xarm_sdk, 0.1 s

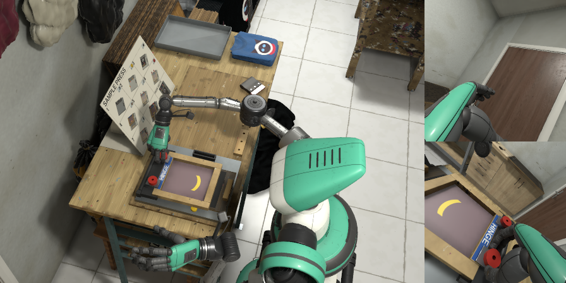R 606 -209 83, 1 -1 -100, -5 100 -1, 30, tips 15 23 124, 24 67 125, 6 68 125, -10 40 66, -21 39 60. L 450 326 456, 99 -12 -9, -15 -89 -43, 96, tips 15 12 123, 21 -106 124, 4 -106 125, -13 -107 122, -28 -104 102. Base. Camera 166 878 1640, 14 -61 -78, -96 -26 4
right.set_servo_cartesian([605.7, -209.0, 83.0, -179.3, 0.7, -177.4])
right.set_gripper_position(263)
right.move_thumb(15.1, 22.8, 123.9)
right.move_index(23.8, 67.2, 125.0)
right.move_middle(6.1, 68.0, 125.2)
right.move_ring(-9.7, 40.4, 65.8)
right.move_little(-21.0, 38.8, 59.7)
left.set_servo_cartesian([450.4, 326.5, 456.5, -101.6, -63.6, -86.7])
left.set_gripper_position(850)
left.move_thumb(15.0, 12.0, 123.1)
left.move_index(21.1, -105.6, 124.2)
left.move_middle(4.0, -106.2, 125.3)
left.move_ring(-12.6, -106.9, 121.5)
left.move_little(-28.1, -104.4, 102.2)
base.move(0.0, 0.0, 0.0)

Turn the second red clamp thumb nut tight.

right.set_servo_cartesian([605.6, -209.4, 82.6, -179.3, 0.8, -194.1])
right.set_gripper_position(107)
right.move_thumb(17.5, 49.8, 115.4)
right.move_index(22.0, 54.6, 121.1)
right.move_middle(5.6, 54.1, 119.8)
right.move_ring(-9.8, 40.4, 63.3)
right.move_little(-21.0, 38.8, 57.8)
left.set_servo_cartesian([450.3, 325.6, 456.8, -101.5, -63.6, -86.8])
base.move(0.0, -0.1, 0.0)
